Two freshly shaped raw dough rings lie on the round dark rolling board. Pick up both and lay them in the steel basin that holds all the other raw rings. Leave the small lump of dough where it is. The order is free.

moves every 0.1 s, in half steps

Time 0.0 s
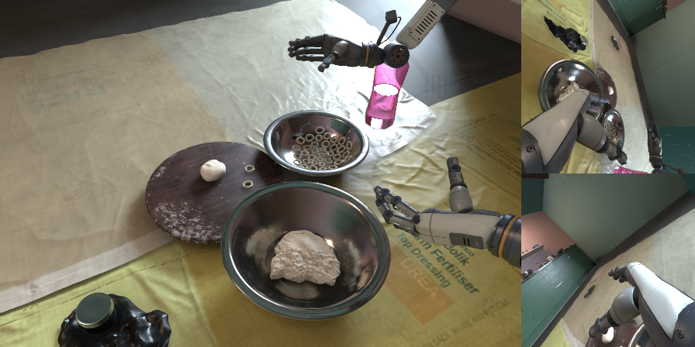C543 R525604468416508447446490584096t515488623i521606624m504606625r487607622l472604602e617554485 L558603357486502599589457513096t515512623i521394624m504394625r487393622l472396602e642563336

hold
Rm500498500
Ri498500500m500481499r500489501l500498501
Ri496500500m500456485r500458494l502476507
Ri495500500m502446462r502437467l506446496
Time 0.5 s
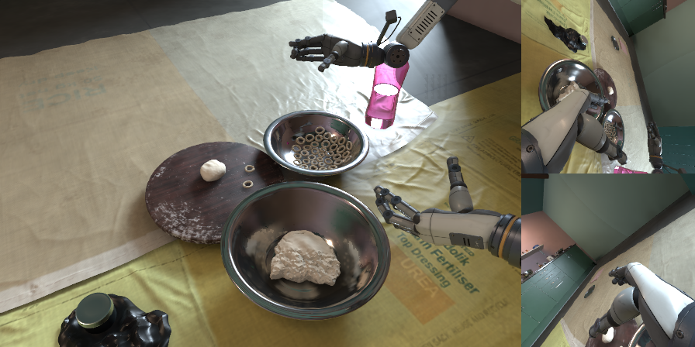C543 R525604468416508447446490584091t515488623i519605624m504582622r487588622l472597606e617554485 L558603357486502599589457513096t515512623i521394624m504394625r487393622l472396602e642563336

Rm502461457r503451448l507440468
Ri498500500m502484470r502479458l505464455
Rl501490466
Rm500499494l500501485
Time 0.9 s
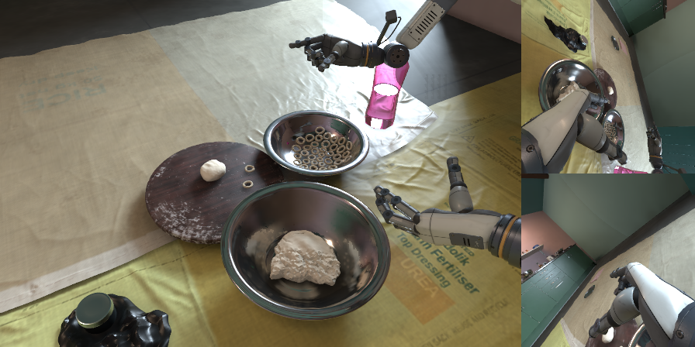C543 R525604468416508447446490584072t515488623i515605624m506544578r490539571l479538566e617554485 L558603357486502599589457513096t515512623i521394624m504394625r487393622l472396602e642563336

Rm500500496r500500498
Rr500500498l500501497e507504490
Rr500500498e520508476
Rr500500498e523512466
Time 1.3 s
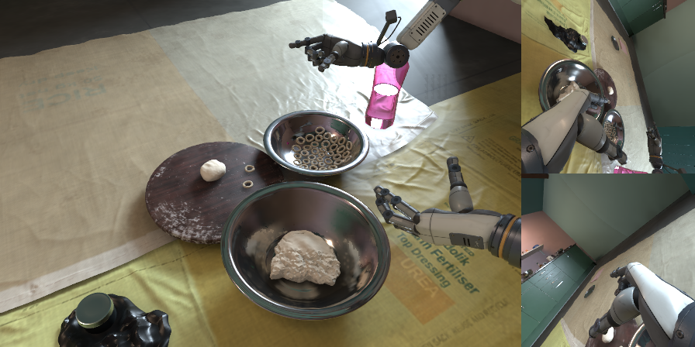C543 R525604468416508447446490584072t515488623i515606624m506544575r490539568l478539560e619555483 L558603357486502599589457513096t515512623i521394624m504394625r487393622l472396602e642563336

Rl501500500e523512464
Rr500501499e520512463
Rr500501499e516512461
R499502498502500499500t500505501i500495501e513510463
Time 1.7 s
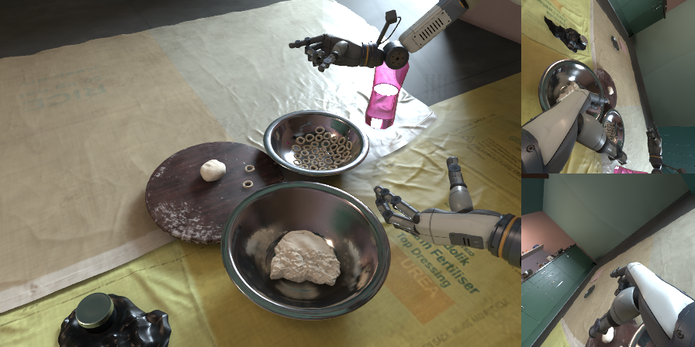C543 R525604468416507447446489584072t515488623i515606624m506544575r490540567l479539560e624558475 L558603357486502599589457513096t515512623i521394624m504394625r487393622l472396602e642563336

R491506487507496493500t500512502i500489502e505508477
R477510472513492488500t500514501i500486500
R464514457520490483500t500511498i500487494
R458518449525488480500t500510492i500488488
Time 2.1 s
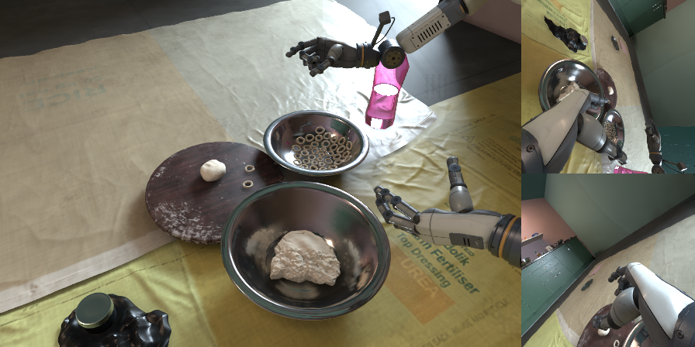C543 R521607462420519444441486579049t515503624i515589624m506544575r490540567l479539560e623559471 L558603357486502599589457513096t515512623i521394624m504394625r487393622l472396602e642563336

R456520448526486479500t500512484i500488484
R454522447528484477500t501510485i501490489
R455524448527484476500t501510490i501497495
R457524447527486476500t500504496i500498499
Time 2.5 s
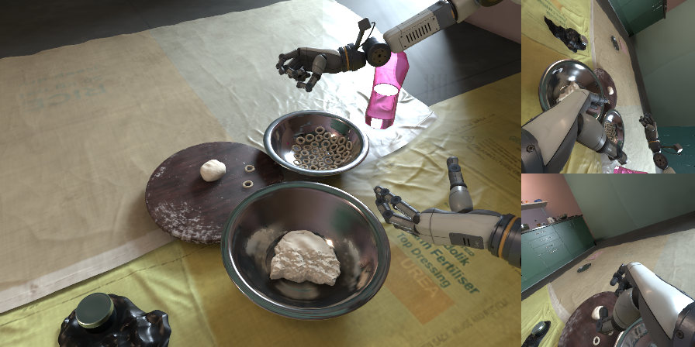C543 R511612450432544441430482569028t516517608i516576608m506544575r490540567l479539560e618563466 L558603357486502599589457513096t515512623i521394624m504394625r487393622l472396602e642563336

R459526450527486476500t500503499i500498500
R459526450528486477500t500502499i500497499m500500499r500500499
R462528454528486477500t500507498i501493497m500500497r500500497l500500498
R463530455527484476500t500501499i500497499m500500499r500500499l500500499
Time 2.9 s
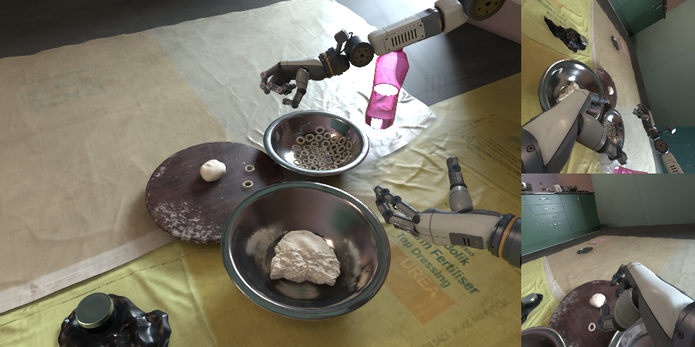C543 R503619439447566447420481557021t516521606i517572607m506544573r490540566l479539559e610567457 L558603357486502599589457513096t515512623i521394624m504394625r487393622l472396602e642563336

R464530457527486476500t500499501i500502501m500500501r500500501l500500501
R464530457527486476500t500497501r500500501l500500501e446510462
R468530459525486477500e443506469
R472530464526486479500e442502468
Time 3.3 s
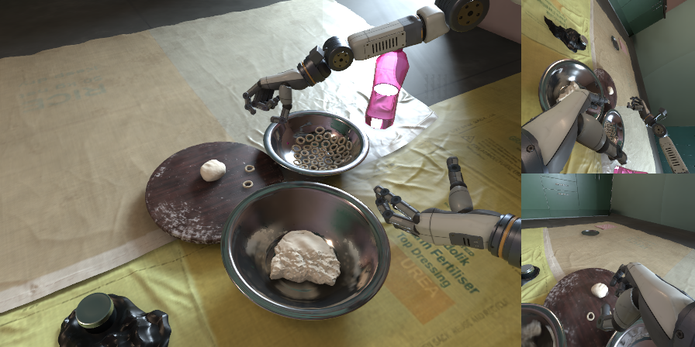C543 R496626431466583457411486544023t516520606i517573608m506544574r490540566l479539560e599569449 L558603357486502599589457513096t515512623i521394624m504394625r487393622l472396602e642563336

R473532465528484477500e441498466
R475532469525484477500e439496477
R480530475522486479500e443494492
R486524483520490483500e450492502
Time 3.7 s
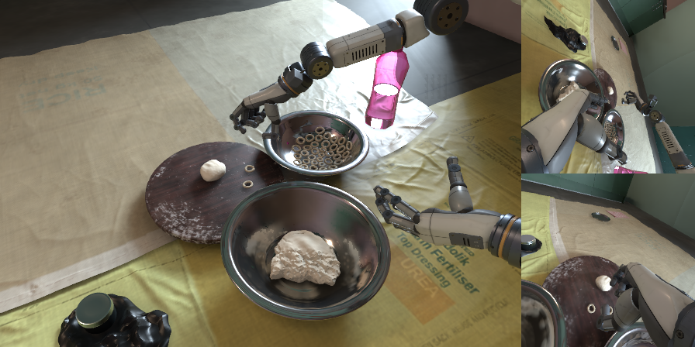C543 R491633425484595471405494531023t516520606i517574608m506544574r490540566l479539560e586569445 L558603357486502599589457513096t515512623i521394624m504394625r487393622l472396602e642563336

R491518487518492487500e461492504
R495514493511494492500
R499508498507496495500
R500502500
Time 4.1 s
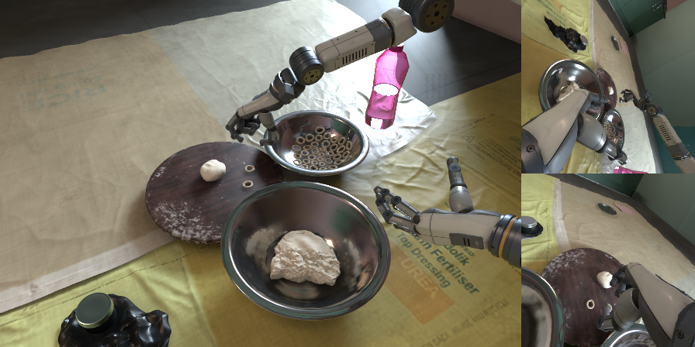C543 R490637423493598480404498527023t516520606i517574608m506544574r490540566l479539560e580567445 L558603357486502599589457513096t515512623i521394624m504394625r487393622l472396602e642563336

hold
hold
hold
R500508500e500508503 L500508500e500508500
R500524500e500522503 L500522500e500522500
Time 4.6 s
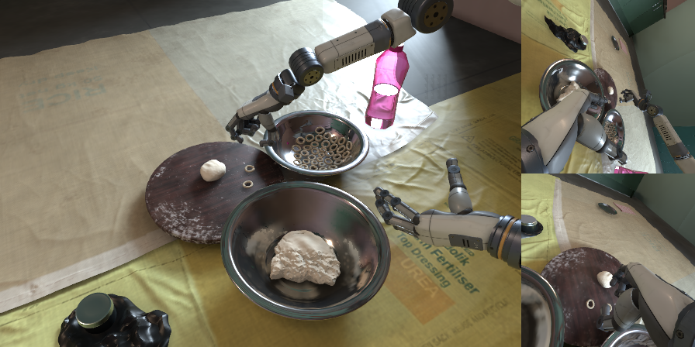C543 R490638423493598480404498526023t516520606i517574608m506544574r490540566l479539560e579568445 L558604357486502599589457513096t515512623i521394624m504394625r487393622l472396602e642563336

R500538500e498536501 L500538500e498536501
R500546500e496540498 L500548500e494542502
R500550500e496540498 L500550500e494542502
R500546500e497540500 L500544500e498542501
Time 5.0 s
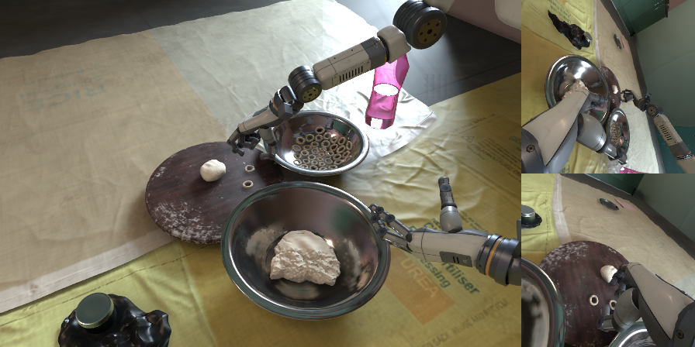C543 R490648423493598480404498527023t516520606i517574608m506544574r490540566l479539560e579576445 L558614357486502599589457513096t515512623i521394624m504394625r487393622l472396602e640572337

R499540498e499540498 L500540500e500540500
R500540500e499540498 L500542500e500540500
R500538500e500540500 L500538500e502540499
R500536500e501540502 L500536500e502540499
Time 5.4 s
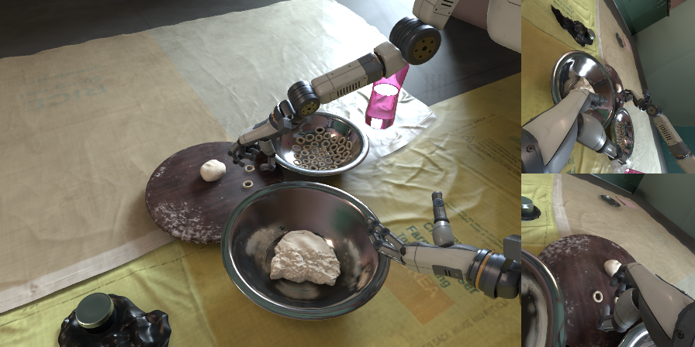C543 R490657423493598480404498527023t516520606i517574608m506544574r490540566l479539560e579585445 L557623357486502599589457513096t515512623i521394624m504394625r487393622l472396602e640581337

R500538500e501540502 L502538499e502540499
R500532500e504542502 L500532500e506540498
R500518500e504532502 L500518500e509528496
R500504500
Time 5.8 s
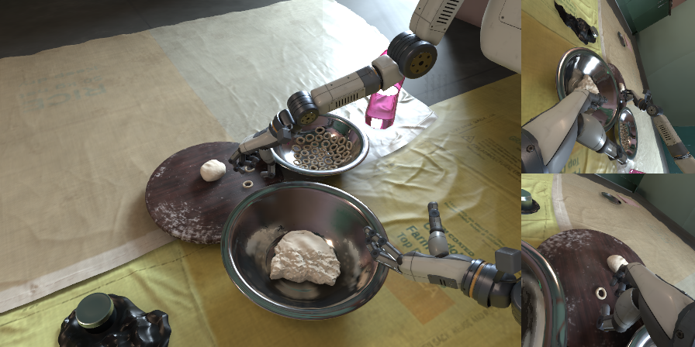C543 R490662423493598480404498527023t516520606i517574608m506544574r490540566l479539560e579593445 L558628357486502599589457513096t515512623i521394624m504394625r487393622l472396602e642588336

L500500500
hold
hold
R497502500
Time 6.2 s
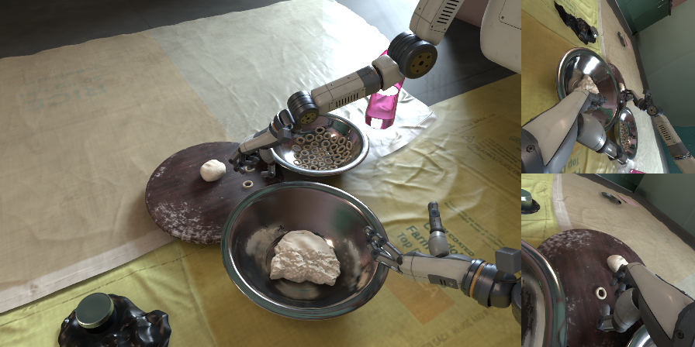C543 R490662423493598480404498526023t516520606i517574608m506544574r490540566l479539560e579593445 L558628357486502599589457513096t515512623i521394624m504394625r487393622l472396602e642588336

R489514495
R483526493e463488500
R485530496
R490530500
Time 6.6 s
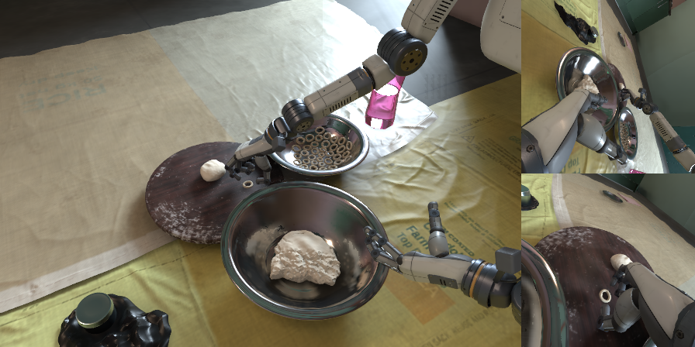C543 R487668423493598481404498527024t516520606i517574608m506544574r490540566l479539560e573591445 L558628357486502599589457513096t515512623i521394624m504394625r487393622l472396602e642588336

R493526497
R496522498
R502518499499500498500
R506522501
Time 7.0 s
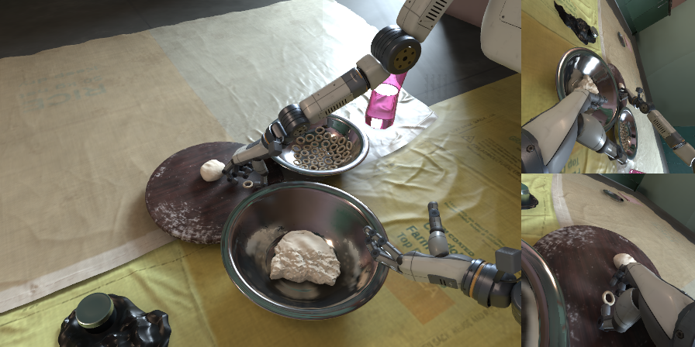C543 R485670422493598479404498527023t516521605i517573607m506544574r490540566l479539560e569589443 L558628357486502599589457513096t515512623i521394624m504394625r487393622l472396602e641588336

R508522501
hold
Rt500499502i499501501
hold
R513518505
R513506505t500498503
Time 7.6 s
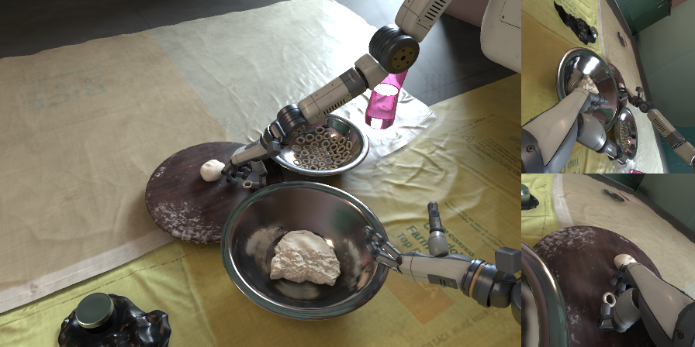C543 R485670422493598479404498527022t517521605i517573607m506544574r490540566l479539560e568589442 L558628357486502599589457513096t515512623i521394624m504394625r487393622l472396602e641588336

R513492505
R511478502t499497502
R507468495
R508472494t500500499
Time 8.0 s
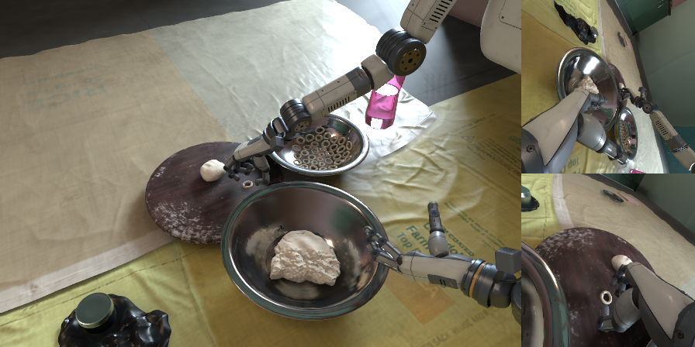C543 R487666422493598480404499527025t516519608i516574608m506544574r490540566l479539560e573591444 L558628357486502599589457513096t515512623i521394624m504394625r487393622l472396602e642588336

R509482491e516506508
R507492493t500501499e507504507
Re502500503
hold
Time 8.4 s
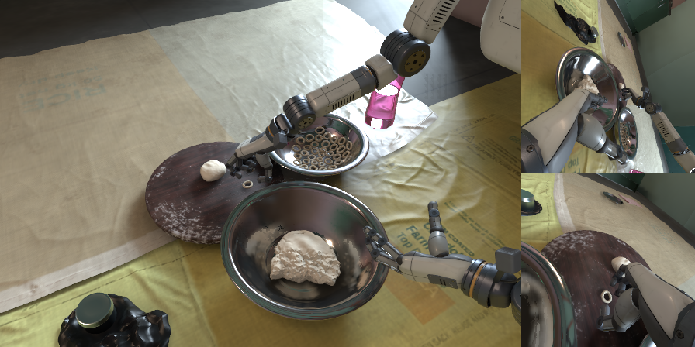C543 R488663420493598480404499527024t517520607i516574608m506544574r490540566l479539560e575592445 L558628357486502599589457513096t515512623i521394624m504394625r487393622l472396602e642588336

hold
R495514506501500502500
R490526510
R493528507
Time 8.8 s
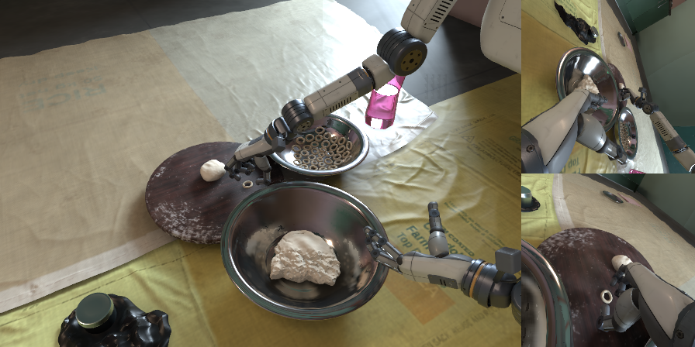C543 R487667422493598480404498527024t517520607i516574608m506544574r490540566l479539560e573591445 L558628357486502599589457513096t515512623i521394624m504394625r487393622l472396602e642588336

R496522505
R500518503
R500514500
hold
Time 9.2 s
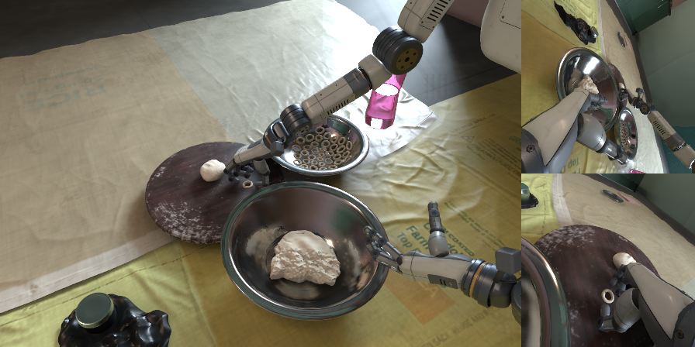C543 R486670422492598480404498527024t516520606i516574608m506544574r490540566l479539560e570590444 L558628357486502599589457513096t515512623i521394624m504394625r487393622l472396602e642588336

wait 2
R504506499t502510501i501495500
R504502499
Rt501509500i501495500
Rt499500500i500495500
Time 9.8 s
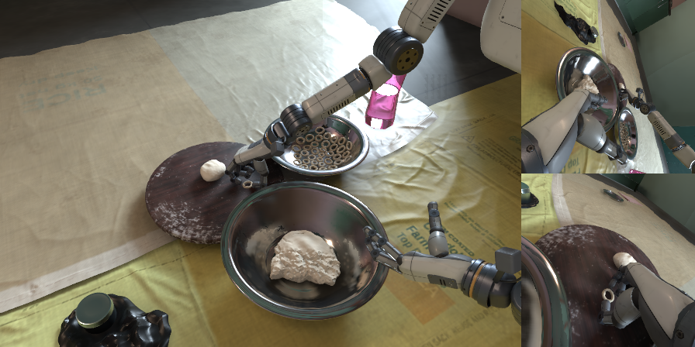C543 R487669422493598480404498527013t518528606i517569608m506544574r490540566l479539560e571590444 L558628357486502599589457513096t515512623i521394624m504394625r487393622l472396602e642588336

R502502499t499498500i500495500
Rt499499500
Rt500502501
Rt500501500i500497499
Rm500500497r500500498l500500498
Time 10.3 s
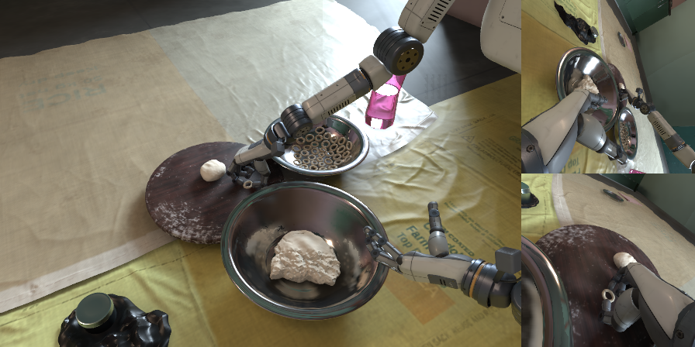C543 R487670422493598480404498527010t517529606i518564608m506544574r490540566l479539560e571590443 L558628357486502599589457513096t515512623i521394624m504394625r487393622l472396602e642588336

Rt500501499i500496499r500500497
Rt500502499m500500497r500500497l501500497
Rt500501500m500500497r500500497
Rt500501500m500500497r500501498l500501498
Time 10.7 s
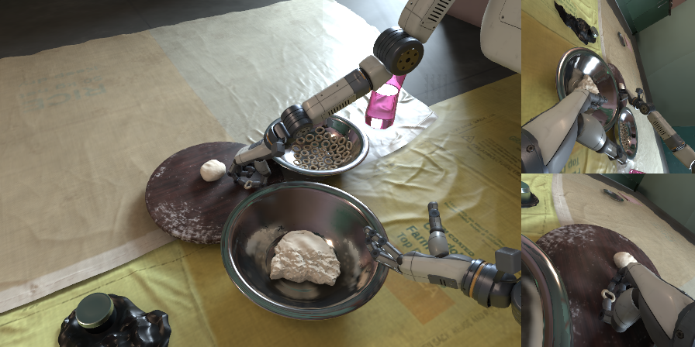C543 R487670422493598480404498527007t517530605i518560607m506544569r490540562l479540556e571590443 L558628357486502599589457513096t515512623i521394624m504394625r487393622l472396602e642588336

Ri500499500m500500499
hold
R500498500i500499500
R500496500m500500501l501499501
R500492500
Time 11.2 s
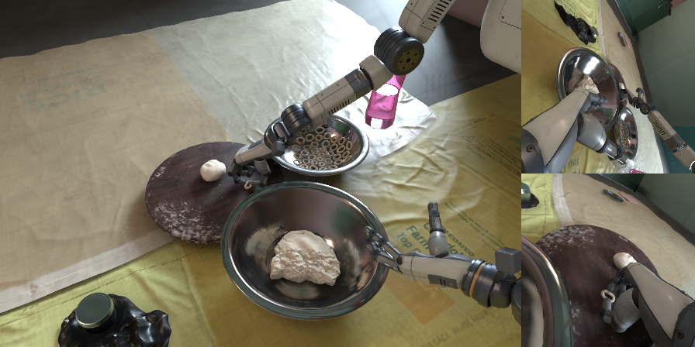C543 R487669422492598481404498527006t517531605i518560607m506544569r490541561l479540556e571590444 L558628357486502599589457513096t515512623i521394624m504394625r487393622l472396602e642588336

R500488500r500500501
R501484502t500501501
R498478501
R498472501i500499500e509504516
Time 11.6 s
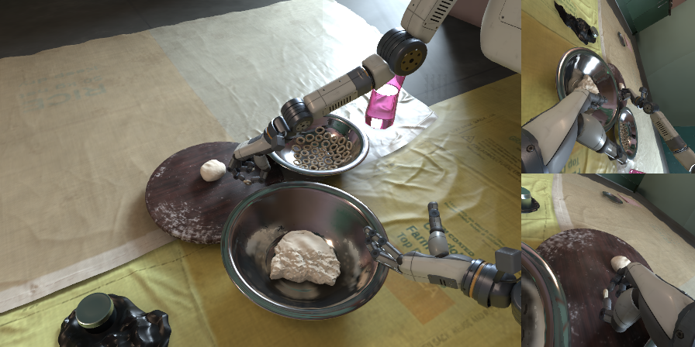C543 R487665422492598480404498527005t517532606i518560607m506544569r490541562l479539556e573591445 L558628357486502599589457513096t515512623i521394624m504394625r487393622l472396602e642588336

R498474501m500500501e508504521
R500478500e506502518
R502486499r500500501l500500501e503500510
Rm500500501e501500504
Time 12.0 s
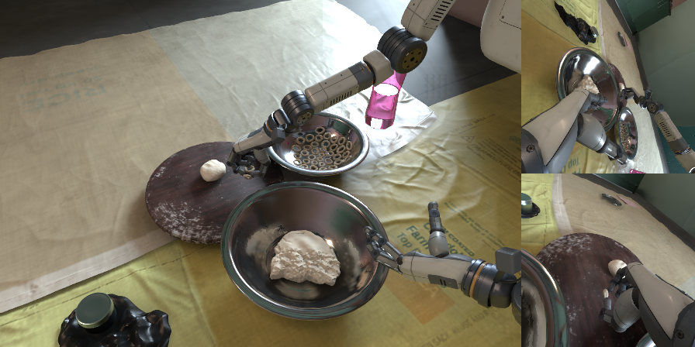C543 R487661422493598480404498527005t517532606i518559607m506543570r490540563l479539557e575592449 L558628357486502599589457513096t515512623i521394624m504394625r487393622l472396602e642588336

R500500500m500500502
Rr500500501l500500501
hold
R501494502497500502500
R502486503488502504500e512502523
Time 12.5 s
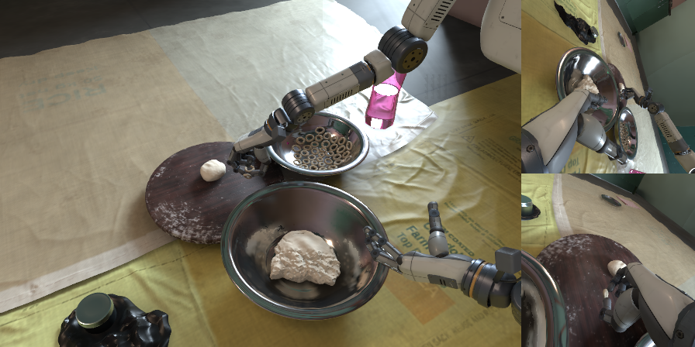C543 R487660422492597478404498527004t517532606i518559607m506543572r490540564l479539558e575592449 L558628357486502599589457513096t515512623i521394624m504394625r487393622l472396602e642588336

R506478508482502506500m500500501e516502543
R510474510476502507500r500500501e523502550
R517472513471502508500
R520472515470504509500
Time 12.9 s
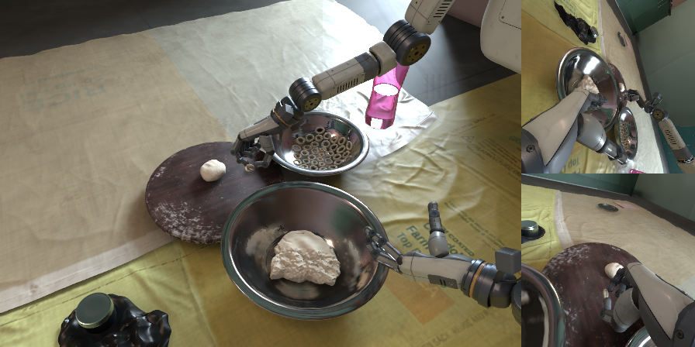C543 R490654424486591461404498529004t517532606i518559607m506543572r490540565l479539558e580592459 L558628357486502599589457513096t515512623i521394624m504394625r487393622l472396602e642588336

R527474520468504511500
R533476526468504511500
R542480531470504509500
R552486539470504509500
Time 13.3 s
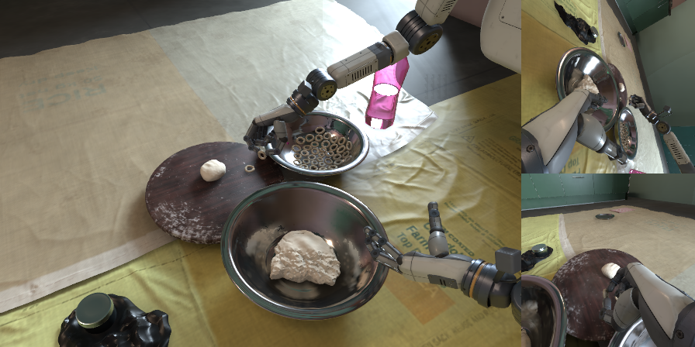C543 R498648429478578441405498533004t517532606i518559607m506543572r490540565l479539558e591591471 L558628357486502599589457513096t515512623i521394624m504394625r487393622l472396602e642588336

R564496548473506510500
R574504552479508508500
R576512554491508504500
R574522552503508498500
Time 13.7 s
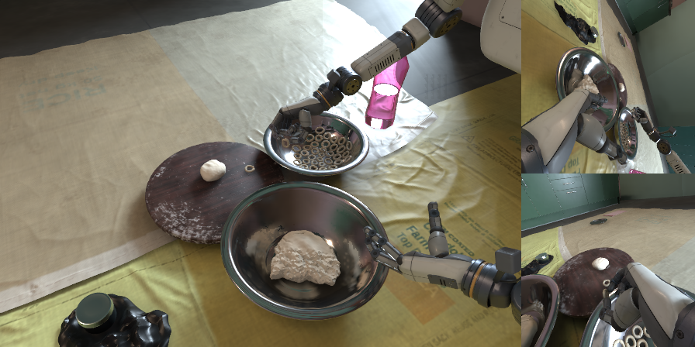C543 R514650440471569434408498538004t517532606i518559607m506543572r490540565l479539558e604586482 L558628357486502599589457513096t515512623i521394624m504394625r487393622l472396602e642588336

R568534547514508492500
R562544542522508489500
R553550536528506487500
R541552527528504487500
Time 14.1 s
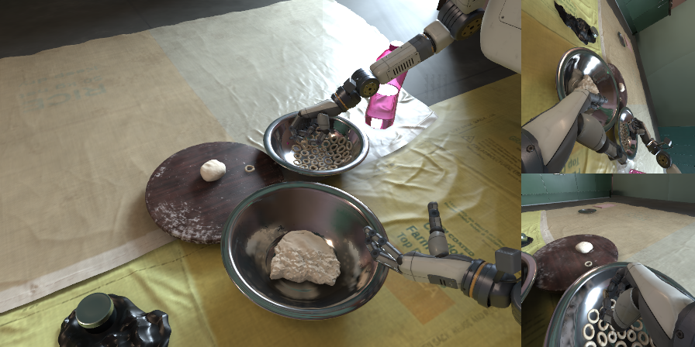C543 R526660449474581448410498543004t517532606i518559607m506543572r490540565l479539558e616585477 L558628357486502599589457513096t515512623i521394624m504394625r487393622l472396602e642588336

R531552519523504488500
R522552514520504490500
R513546508516502491500
R509540506514502492500
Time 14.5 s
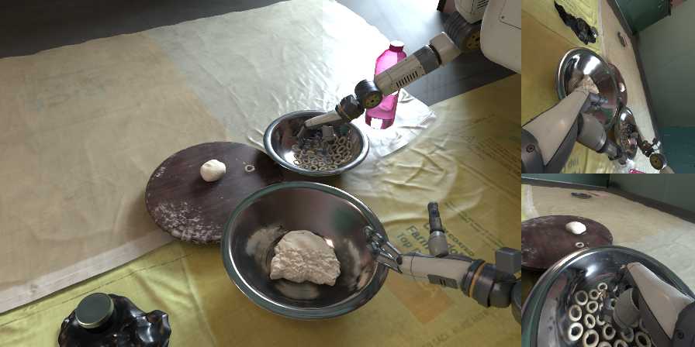C543 R530670452479589461410498545004t517532606i518559607m506543572r490540565l479539558e618589467 L558628357486502599589457513096t515512623i521394624m504394625r487393622l472396602e642588336

R504532502509502496500
R503524500506500498500
R502512499503500498500
R500504500
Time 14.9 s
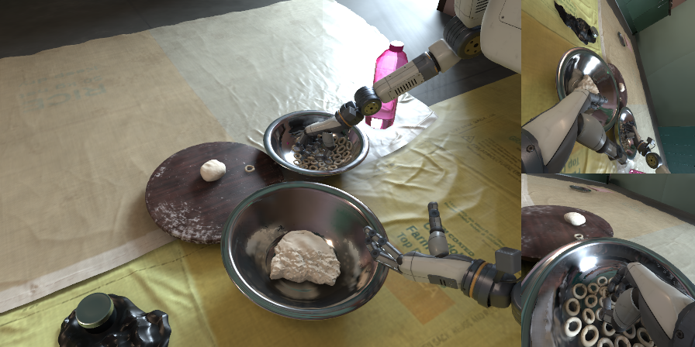C543 R531675453480591464411498545004t517532606i518559607m506543572r490540565l479539558e616590463 L558628357486502599589457513096t515512623i521394624m504394625r487393622l472396602e642588336

hold
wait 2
R500502500t500498500i500502500l500500501
Rt500494502i499508501m500500501r500500501
R500498500t499490501i498513501m500500502
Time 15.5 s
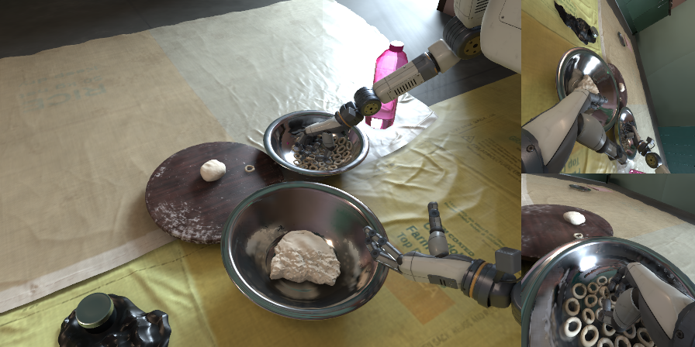C543 R531675453480591465411498545011t517528607i518564608m506543573r490540565l478539559e616591463 L558628357486502599589457513096t515512623i521394624m504394625r487393622l472396602e642588336

R498484501497500502500t499491501i498512500l501500501
R496466501492500506500
R485446496483500510500t500498499
R477432492475498513500
